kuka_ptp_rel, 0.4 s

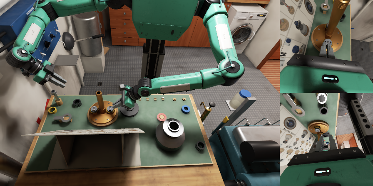R joints 13 78 -21 94 -63 84 -94, 461 -479 1098, -8 63 -77, -99 -13 0, 20. L joints 71 10 -103 91 -115 29 8, 507 -207 1012, 9 -71 -70, -99 -13 1, 5. Torso joints 835. Base. Camera 980 -78 1685, -65 0 -76, -7 100 6

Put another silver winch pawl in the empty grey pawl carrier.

R: PTP_REL {A1 -0.01, A2 -0.01, A3 0.00, A4 -0.06, A5 0.01, A6 0.02, A7 -0.05}
L: PTP_REL {A1 -0.49, A2 -2.75, A3 0.10, A4 -3.44, A5 1.23, A6 -0.23, A7 -1.27}
L: GRIP(0.1)
